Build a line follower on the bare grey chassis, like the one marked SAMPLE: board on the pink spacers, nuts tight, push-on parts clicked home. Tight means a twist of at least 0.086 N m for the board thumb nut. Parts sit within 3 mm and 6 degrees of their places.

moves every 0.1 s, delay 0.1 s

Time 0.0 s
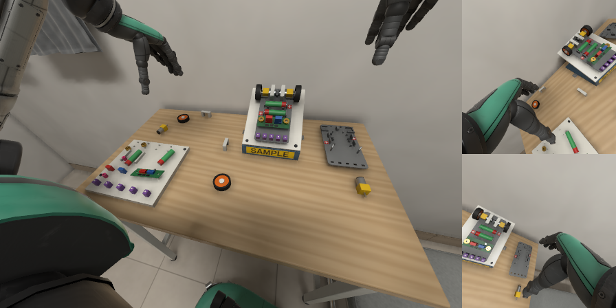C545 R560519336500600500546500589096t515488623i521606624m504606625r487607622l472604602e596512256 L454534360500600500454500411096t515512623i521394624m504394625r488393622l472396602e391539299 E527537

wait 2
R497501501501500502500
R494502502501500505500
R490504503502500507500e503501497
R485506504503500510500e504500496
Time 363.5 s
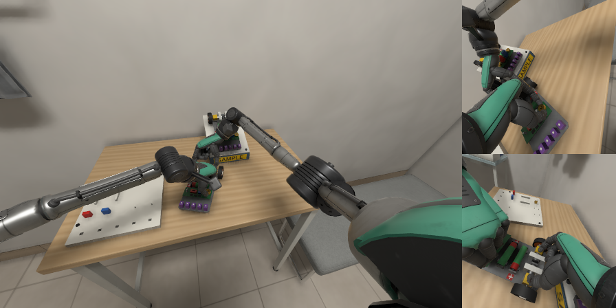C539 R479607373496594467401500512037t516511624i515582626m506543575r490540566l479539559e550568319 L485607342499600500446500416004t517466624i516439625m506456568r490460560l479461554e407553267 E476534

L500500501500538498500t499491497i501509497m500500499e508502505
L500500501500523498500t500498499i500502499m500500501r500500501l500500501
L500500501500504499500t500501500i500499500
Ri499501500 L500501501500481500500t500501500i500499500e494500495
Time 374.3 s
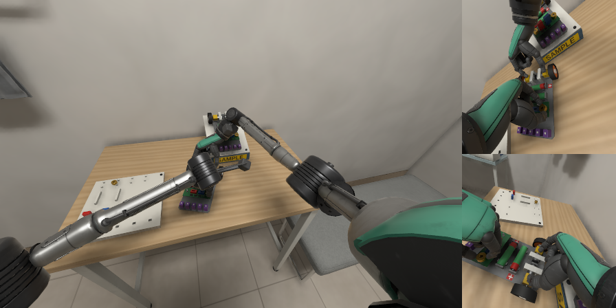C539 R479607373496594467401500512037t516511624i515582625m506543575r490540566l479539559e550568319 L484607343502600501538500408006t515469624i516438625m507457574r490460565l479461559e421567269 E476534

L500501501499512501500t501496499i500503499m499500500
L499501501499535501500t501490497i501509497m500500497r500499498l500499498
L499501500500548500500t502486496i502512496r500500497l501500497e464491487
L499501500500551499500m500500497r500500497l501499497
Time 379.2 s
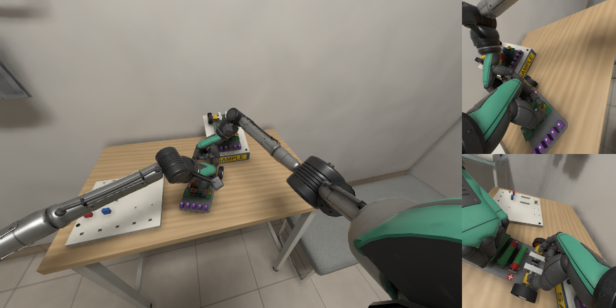C539 R479607373495594467401499512037t516511624i515582625m506543575r490540566l479539559e551568319 L485607342499600500449499414002t515464623i515438625m507456566r490460558l479460553e409560265 E476534

L500500502501518498500t500501500i500499500m500500502r501500501l500500501
L500501501500506499500
Ri499501500 Lt500501500i500498500
hold
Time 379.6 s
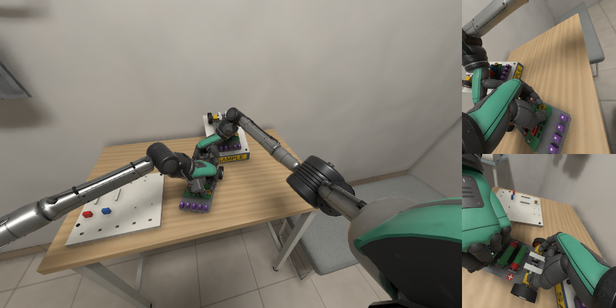C539 R479607373496594467401500512037t516511625i515582625m506543575r490540566l479539559e550568320 L485607342501600501429501430005t516467624i515437625m507456567r491460559l479460553e408557266 E476534

hold
Ri500501500 L500501501499480500500i500501500
L500501501499461500500t500499499e503508499
Rt497502500 L501500501500450500500
L501500501500445501500t499502500i499498500m500500506r499500505l500501504
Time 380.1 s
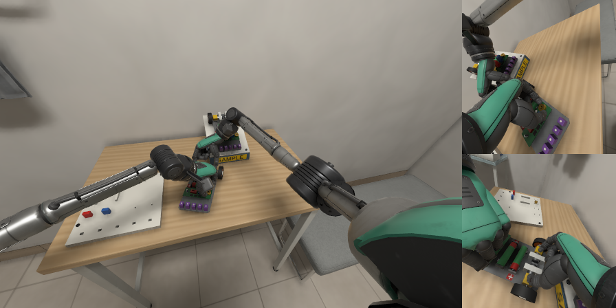C539 R479607373496594467401500512037t516511625i515583625m506543575r490540566l479539559e550568319 L485607342501600500450500414006t516467624i516436625m507456567r491460559l479460553e408559265 E476534

L500500502500443501500t500497500i500504499r499500506l500501506
L500499502501443501500t500491498i501509497m500500502r499499503l500500502e539508517
L500499501501459501500t501487497i502513497m500500497r500499498l501499498
Ri501500500
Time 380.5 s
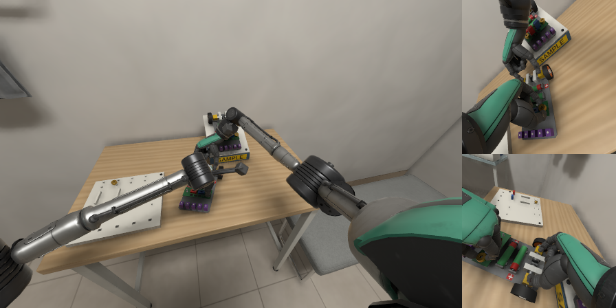C539 R479607373496594467401500512037t516511625i515583625m506543575r490540566l479539559e550568319 L485607342501600500517499401005t515467623i515437625m507456572r490460564l478461558e420564270 E476534

L500500502500512501500m500500497r500500497l501499498
Ri500499500 L499501502500537500500t503488496i502511496m500500497r500500497l500500498
Rt497501499 L499501501500551500500i502511496m500500497l500500498e464490485
L499501501500555500500t502487496m500500497r500499497l500500498
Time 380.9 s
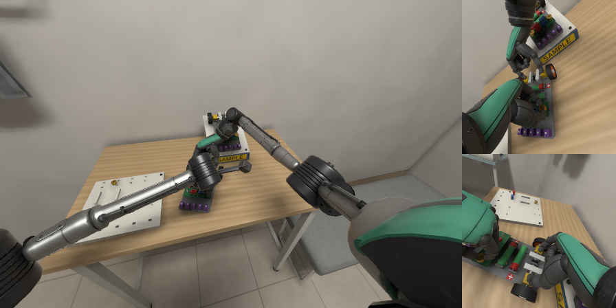C539 R479607373496594467401500512037t516511625i515583625m506543575r490540566l479539559e550568320 L485607342500600500518500402003t515466624i516439625m507456568r490459560l479460554e418563269 E476534

L500501501500553499500
Rt497502500 L500500501500549499500t500488496m500499498r500499498l500499498e484485496
L500500501500540499500t500493498i501507498m500500499r500500499l500500499
Rt497503501 L500500502500523498500t500499500i500502500m500500501r500500501l500500501
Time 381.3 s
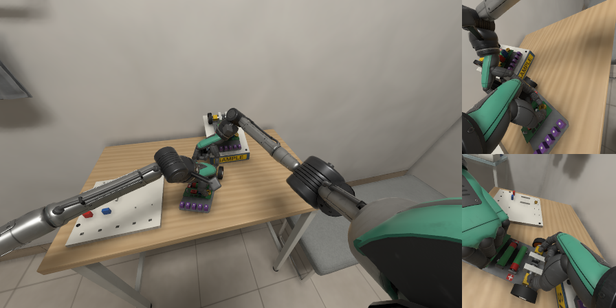C539 R479607373495594467401499512038t516511624i515582625m506543575r490540566l479539559e550568319 L485607342499600500446500416002t516465623i516438625m507456565r490459557l479459552e408558266 E476534

L501501501500501499500t501501500i500499500
L500501501500476500500t500501500r500500501
Rt497503500 L500501501500459500500t500501500i500499500
L500500501500449500500
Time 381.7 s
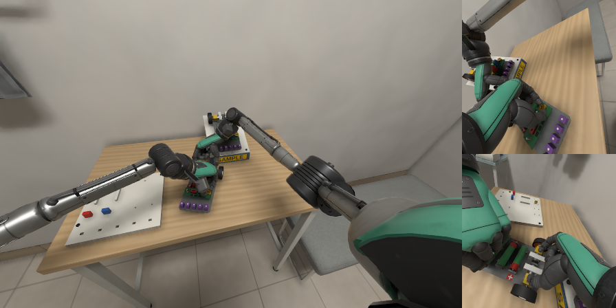C539 R479607373496594467401500512037t516511624i515583625m506543575r490540566l479539559e550568319 L485607342500600500441500419005t516467624i516437625m507456565r490459558l478459553e408557266 E476534

L501500501500445500500t500499500m499500509r500501508l501502507
L501500502500443500500t500493498i500506498m499500507r500501506l501501505
Rt497503500 L500500502500446501500t501488497i501511497m500500502r499500502l500500502
L500499501501466501500t501487496i501512496m500500497r500500497l500500497
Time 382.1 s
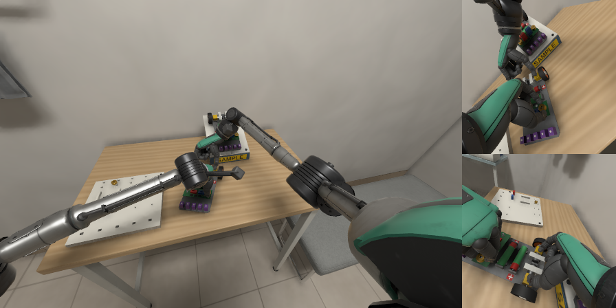C539 R479607373496594467401500512037t516511624i515583625m506543575r490540566l479539559e550568319 L485607342501600500513500401005t515467624i516437625m506457572r490460564l479461558e416562269 E476534

L500499501501491501500r500500497l501500498
Ri500499500 L499500502500520501500t502488496i502511497m500500497r500500497l501499498
L499501502500542501500m500500497r500500497l501499498e469491489
L499501501500553500500m500500497l500500498
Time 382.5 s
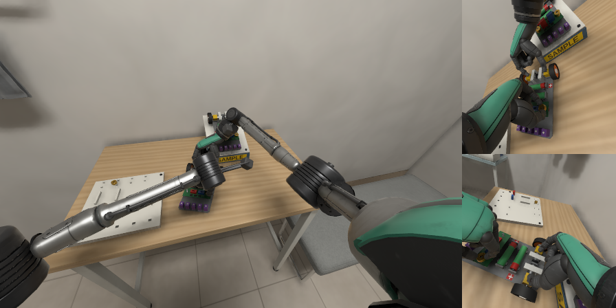C539 R479607373496594467401500512037t516512624i515583625m506543575r490540566l479539559e550568319 L485607342500600500530500405002t515465624i516439624m506456569r490460561l479460555e420563271 E476534

L499501501500555499500m500500497r500499497l500500498
L499501502500552499500e479488491
L499500502500548499500t501489497m500500498l500500499e488484498
L500500502501535499500t500495499i500505499m500500499r500501500
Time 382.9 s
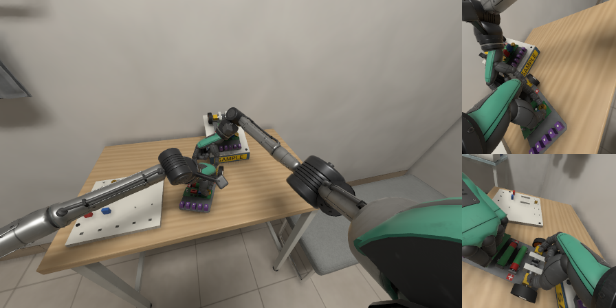C539 R479607373496594467401500512037t516511624i515582625m506543575r490540566l479539559e551568319 L485607342499600500456500410002t515465623i516438625m506456565r490459558l479460553e409558266 E476534

L500500502500517498500t499500500i500499500m500500501r500501501l500500501
L500501501499493499500t500501500e501510497
L500502501499469500500i501498500e505519495
L500501500500453500500t500501500i500498500
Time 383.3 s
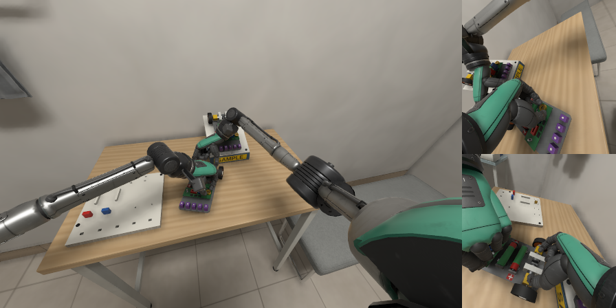C539 R479607373496594467401500512037t516511624i515582625m506543575r490540566l479539559e550568319 L485607342500600500434500425005t515466624i516437625m507456565r490460558l478460553e408557266 E476534

L501500501500446500500
L501500502500443501500t500496499i499503499m500500509r500500507l500501506
L501500502500442501500t501491498i501509498m500500506r500500505l501501504
L500499502501453501500t501486496i502513496m500499501r499499501l501500500
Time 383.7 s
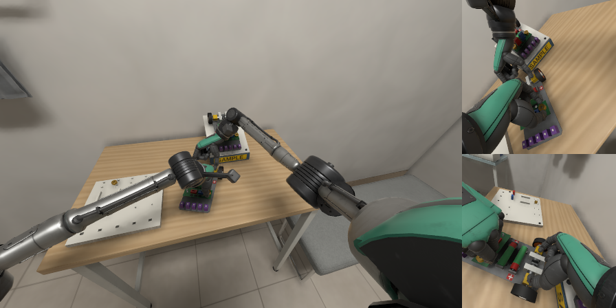C539 R479607373496594467401500512037t516511624i515582625m506543575r490540566l479539559e550568320 L485607342501600499501499400006t515467624i516436625m507457567r491460560l478460555e415564267 E476534

Ri499499501 L500499501501475501500m500500497r500500497
L500500501500503501500m500500497r500500497e497496501
L499501502500530501500t503488496m500500497r500499497l500500498e475492493
L499501502500548500500m500500497r500499497l500499498
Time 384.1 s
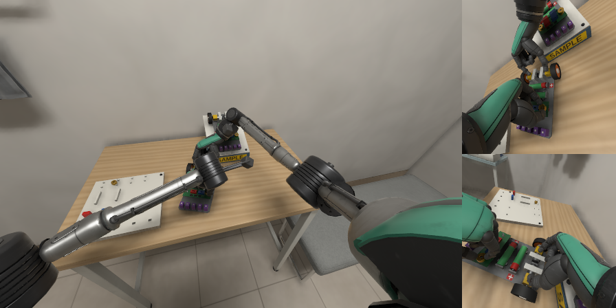C539 R479607373495594467401499512037t516511624i515582626m506543575r490540566l479539559e550568319 L485607342501600500537500407002t514465624i516438624m507456568r490460560l479460555e423566270 E476534

L499501501500554499500t503487496i501510497m500500497l500499498
Ri500500499 L499501501500554499500
L500501501500552499500t501488496m500499498r499499498l500499498e481483495
L500500502501545499500t500492498i501508498r500499499l500499499
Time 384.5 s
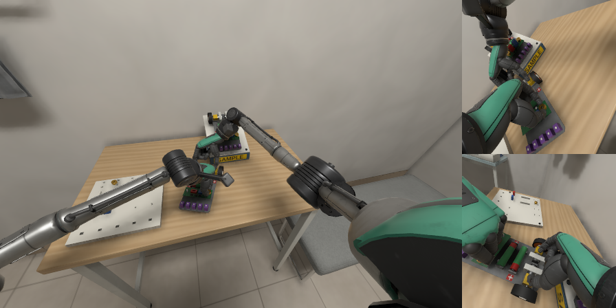C539 R479607373495594467401499512037t515511624i514582626m506543575r490540566l479539559e551568319 L485607342500600500466500406002t516464624i516438624m507456565r490459558l479459553e411562265 E476534

R501509500 L500500502501527499500t500498499i501503499m500500501r500500501l500500501
L500501502500510499500t500501500i500499500l500501501
Ri501500500 Lt500501500i500498500e500497501
Lt500501500i500498500
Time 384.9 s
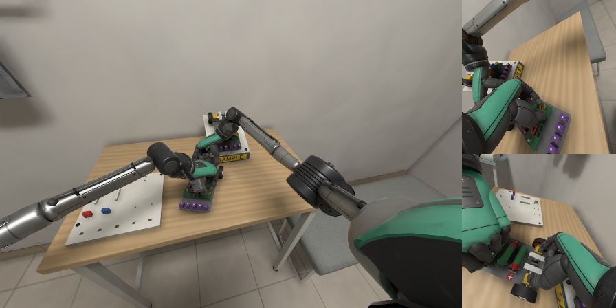C539 R479607373496594467401500512037t516511624i515582625m506543575r490540566l479539559e550568319 L485607342500600501430501428004t515466624i516438625m507456564r490459557l478459552e408558265 E476534

hold
Li500501500
Rt497503501 L500501501500496500500i500503500e500505498
L500501500499478500500e503514496
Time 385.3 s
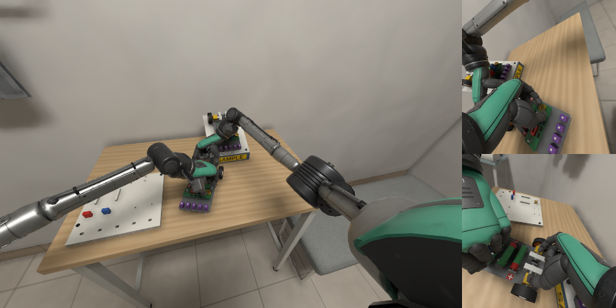C539 R479607373496594467401500512036t516511624i516582625m506543575r490540566l479539559e550568319 L485607342500600501430501429007t515467624i516436625m507456565r490459558l478460553e408557266 E476534

Ri499501500 L500501500499460500500t500499499
Rt497503500 L500500501500449500500
L500500502500445501500t500499500i500498500m499500509r500501508l501501507e522508510
L500500502500444501500t500497500i500503500r500501507e531505516
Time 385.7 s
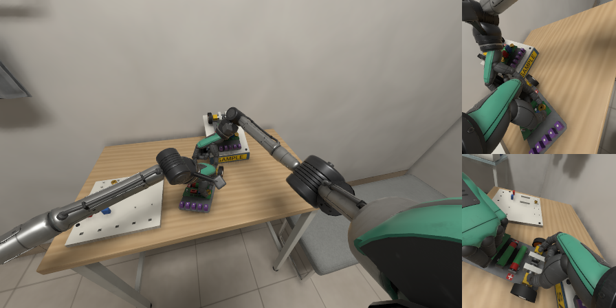C539 R479607373496594467401500512036t516512625i515583625m506543575r490540566l479539559e550568320 L485607342501600500471500404006t515467624i516437625m507456565r490459558l478460553e411563265 E476534

L500500502501448501500t501492498i501509498m500500504r500500503l501500503
L501500501501467501500t501487496i502513496m500500497r500500497l500500498
Ri501499500 L501500501500491501500m500500497
Rt497502499 L499500501500521501500t502487496i501512496m500500497r500500497l500500498
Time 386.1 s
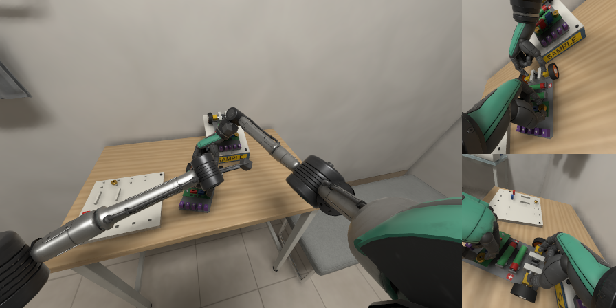C539 R479607373496594467401500512036t516512625i515583625m506543575r490540566l479539559e550568320 L485607342501600501537500407003t514466624i516439625m506456571r490460563l479460557e422565270 E476534

Ri500499500 L499500501500543500500t502492498i500507498m500500497r500500497l501499498e468490488
L499500501500553500500t502493499i500505499l501499498
Rt496502500 L499500501500555500500t502492498i501507498m500500497r500500497l500499498
L499500501500552499500t501490497i501509497m500500497l500500498
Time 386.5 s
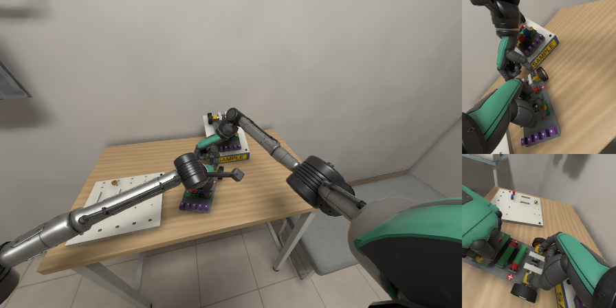C539 R479607373496594467401500512037t516511624i515582625m506543575r490540566l479539559e550568319 L485607342500600500489500401003t515465624i515438625m506456568r491460559l479460554e413562267 E476534

Ri500501500 L499500501500548499500i502511497e488484499
L500500502501535498500t500496499i501505499m500500499
L500500502501517498500t500501500i500500501m500500502r500500501l500500501
L500500501500494499500t500501500i500499500
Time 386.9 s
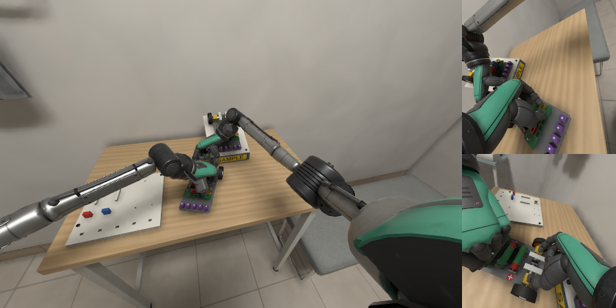C539 R479607373496594467401500512037t516511624i515582625m506543575r490540566l479539559e550568319 L485607342499600500434500425003t515465624i515438625m506456565r491460558l479460552e408557266 E476534

L500501501499472500500t500501500i500498500e501506498
L500501501499457500500t500502500i500498499
L501501501500449500500i499498500
Ri499501501 L500500501500445501500t500499500i500504500m500500507r499500508l500501506
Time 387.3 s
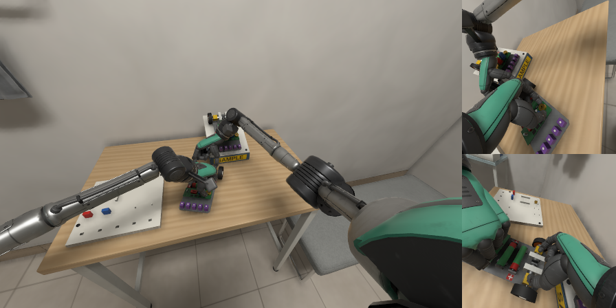C539 R479607373496594467401500512037t516511624i515582625m506543575r490540566l479539559e550568319 L485607342500600500448500415006t515467624i516436625m506456567r491460559l479460553e409560265 E476534

L501500501500443501500i500504500e534510516
L501499501500450501500i500505500
L501500501500471501500t500496499i500504499r500499501
L499500501500497501500t501491497i501509497m500500498r500500497l501500498
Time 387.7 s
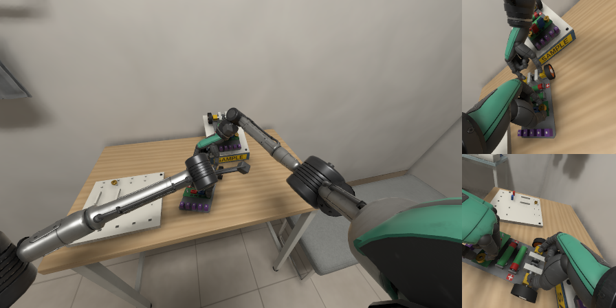C539 R479607373495594467401499512037t516511624i515582626m506543575r490540566l479539559e550568319 L485607342501600500523500403005t515467624i515437626m507456573r490460566l478461559e420564270 E476534

Ri500501499 L498501501500525501500t501486496i502514495m500500497
L498501501500545500500m500500497r500500497l501500497e467491487
L499501501500554500500t501487496m500500497r500500497l501500497
Rt497502501 L499501501500555500500m500500497
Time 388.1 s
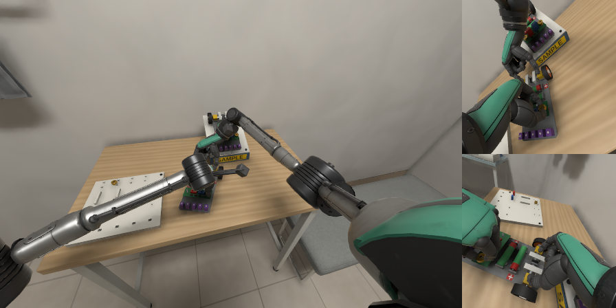C539 R479607373495594467401499512037t516511624i515582625m506543575r490540566l479539559e550568319 L485607342500600500505500400003t515465624i515439625m507456571r490460563l479461557e415563268 E476534

L499500501500551499500m500500497r500500497l500500498e482486494
L499500501500547498500t500490497i502511497l500500498e490485500
Rt496503500 L499500502501532498500t500496499i501505499m499500500r500500499l500500499
Lt500501500i500500499m500500502r500500502l500500501
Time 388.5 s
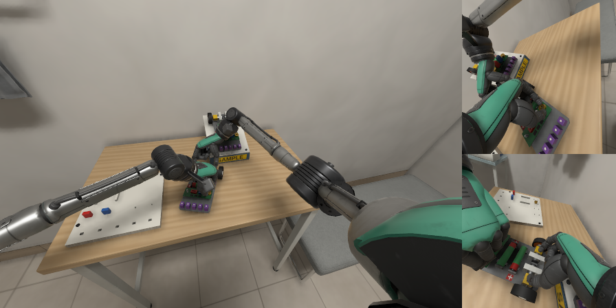C539 R479607373496594467401500512037t516511625i515583625m506543575r490540566l479539559e550568319 L485607342500600500436500423002t516464624i515438625m507456568r490460560l479460554e408557266 E476534

L500501501500487500500t500501500i500499500r500500502e502513496
Ri500499500 L500501501499465500500t500502500i500498500e508525493
L501501501499451500500t500502500i500498500
L500500501500445500500t499501500i499500500m500500503r500500502l501500502
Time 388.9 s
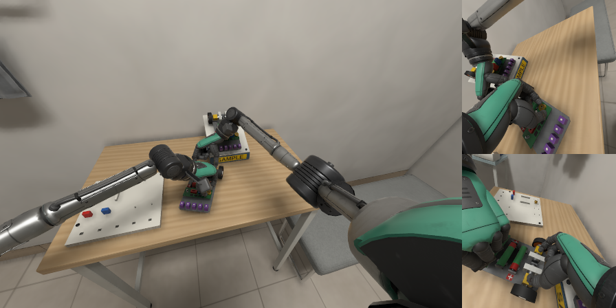C539 R479607373496594467401500512037t516512625i515583625m506543575r490540566l479539559e550568320 L485607342500600500445500416006t516467624i516436625m507456570r490460561l479460555e409561264 E476534

L501500501500443501500t500495499i501506499m499501504r500499504l500500504e527507514
Rt496502499 L501499502500443501500t500490497i501511497m499500500r500499501l500500501
L500499502501458501500t501486496i502515496m500500497r500499497l500499498
L500499501501480501500r500500497
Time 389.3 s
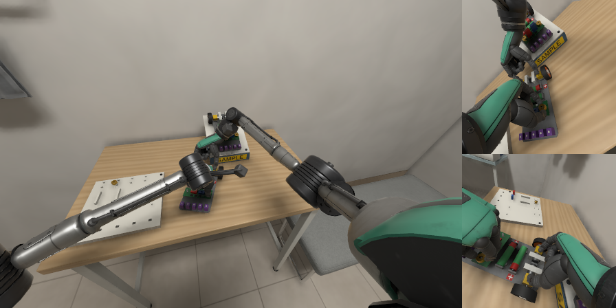C539 R479607373496594467401500512036t516512625i515582625m506543575r490540566l479539559e550568320 L485607342501600500522500402004t515466624i516438625m506457573r490460564l479461558e420566269 E476534

L499500501500509501500i502512496m500500497r500500497l501499498
L499501501499535501500t501492498i501507498m500500497r500500497l501499498e473492491
Rt496501500 L499501501500550500500t501494498i501506498m500500497l500499498
L499501501500555499500t501492498i501507498m500500497r500499497l500500498
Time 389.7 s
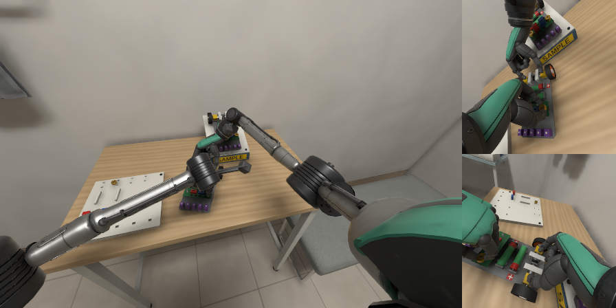C539 R479607373496594467401500512037t516511624i515582625m506543575r490540566l479539559e550568319 L485607342500600500517500401003t515465624i515439625m506456568r490459560l479459555e418566268 E476534

Ri500500501 L499501501500554499500t500490497i501509497m500500497l500500498
Rt496502501i500501501 L500500501500551499500t500489497i502511497m500500497r500499498e484482498
L500500502501542499500t500494498i501507498m500500499r500500499
L500500502501524499500t500499500i500501500m500500501r500500501l500500501
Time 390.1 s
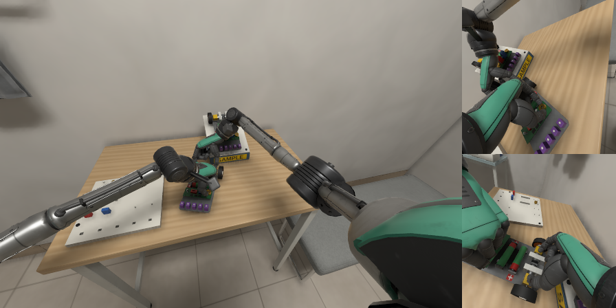C539 R479607373495594467401499512037t516511624i515582626m506543575r490540566l479539559e551568319 L485607342499600500443500418003t515464624i515438625m507456564r490458557l479459552e409560265 E476534

Rt496502500 L500500501500509499500t501501500i500499500m500500502
Lt500502500i500498500r500500501
Lt500502500i500498500
Ri500501499 Lt500502500i500498500
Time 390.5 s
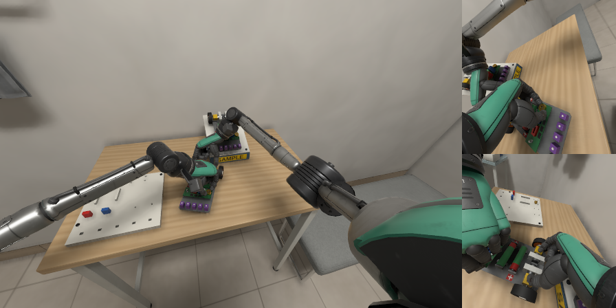C539 R479607373496594467401500512037t516511625i515582626m506543575r490540566l479539559e551568319 L485607342500600501427501432005t516467624i515436625m507456565r490459558l478459553e408558266 E476534

Li500499500
L499501501500493500500t500503500m500500502r500500502l500500502
L500501501500475500500m500499504l501502503
L500501501499459500500t500503500m500500504l500501502e505509498
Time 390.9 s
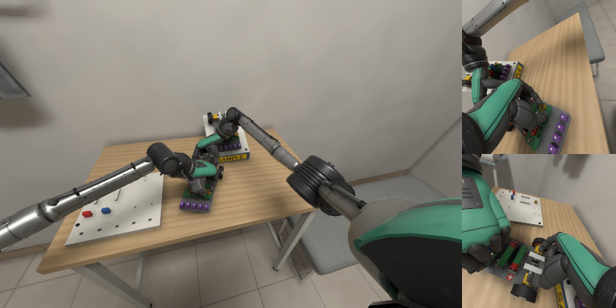C539 R479607373496594467401500512037t516511625i515583625m506543575r490540566l479539559e550568319 L485607342500600501429501429008t516469624i515435625m507456566r490459559l478459553e408559265 E476534

Ri500499500 L501500501500449500500m500499504r500500502l500500502
L501500501500445500500t500498500i500503500m499501505r500501506l500501504
L502500501500443500500t499496500i500505500e533511515
L501500502500446501500i500505500
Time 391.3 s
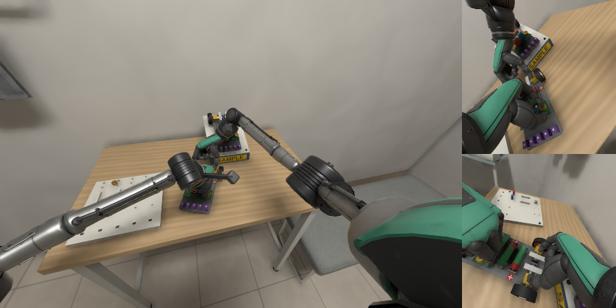C539 R479607373496594467401500512037t516511625i515583625m506543575r490540566l479539559e550568320 L485607342501600500500500400009t516470624i515436626m506456573r491460564l478461558e413564266 E476534

L501500501500466501500t500499501i500502500m500500501
L500500501500491501500t501497499i501505498r499500500
L499501501500520501500t501492497i501510496m500500497r499500497l501499498
L499501501500542501500t501488496i502514495r500500497e468491489
